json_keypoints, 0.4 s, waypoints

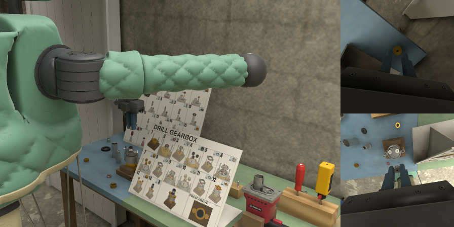R 515 -34 236, 0 0 -100, -5 -100 0, 15. L 912 315 48, 0 0 -100, 96 28 0, 25. Base. Camera -545 -955 762, 78 53 -32, 57 -82 1
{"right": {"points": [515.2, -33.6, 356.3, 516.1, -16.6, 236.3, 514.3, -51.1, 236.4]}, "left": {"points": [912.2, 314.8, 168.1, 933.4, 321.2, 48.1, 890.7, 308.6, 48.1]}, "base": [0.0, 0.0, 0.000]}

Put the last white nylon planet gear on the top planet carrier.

{"right": {"points": [506.1, -19.3, 275.3, 506.6, -9.8, 155.3, 505.8, -29.8, 155.4]}, "left": {"points": [912.3, 314.2, 168.7, 933.5, 320.6, 48.7, 890.8, 308.0, 48.8]}}
